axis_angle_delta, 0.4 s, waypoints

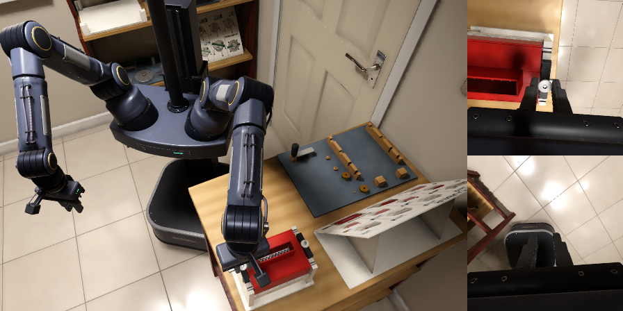R 504 -149 112, 0 0 -100, 5 -100 0, 24. L 597 386 171, 0 -1 -100, 54 -84 1, 20. Base. Camera 875 444 969, -60 -15 -79, -21 98 -3

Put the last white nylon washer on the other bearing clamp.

right position: 0.0 0.0 0.0
left position: 0.0 0.0 -1.0; gripper: 0.0
base: 0.0 0.0 0.0
